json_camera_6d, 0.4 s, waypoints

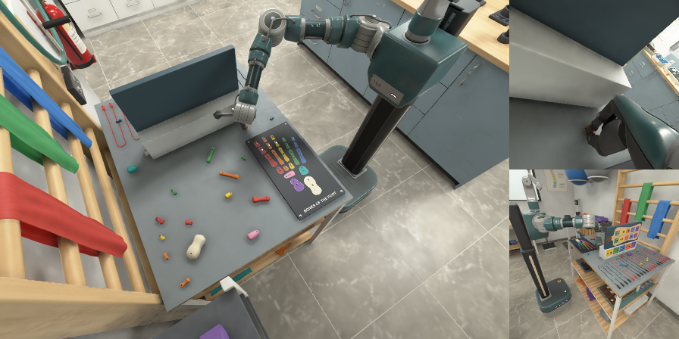R -47 -194 1096, 2 49 87, -1 -87 49, 0, tips 14 36 123, 19 46 124, 7 44 68, -10 41 60, -21 40 55. Base. Camera 1692, -2 -48 -88
{"arm": {"position": [-0.047, -0.194, 1.096], "rotation": [-1.000, 0.017, 0.016, -0.007, -0.871, 0.491], "gripper": 0.000, "thumb": [0.014, 0.036, 0.123], "index": [0.019, 0.046, 0.124], "middle": [0.007, 0.044, 0.068], "ring": [-0.010, 0.041, 0.060], "little": [-0.021, 0.040, 0.055]}, "base": [0.000, 0.000, 0.000]}

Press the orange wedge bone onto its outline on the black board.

{"arm": {"position": [-0.041, -0.198, 1.102], "rotation": [-1.000, 0.018, 0.019, -0.006, -0.871, 0.491], "gripper": 0.000, "thumb": [0.014, 0.041, 0.122], "index": [0.019, 0.051, 0.125], "middle": [0.007, 0.044, 0.068], "ring": [-0.010, 0.042, 0.060], "little": [-0.021, 0.040, 0.055]}, "base": [0.000, 0.000, 0.000]}
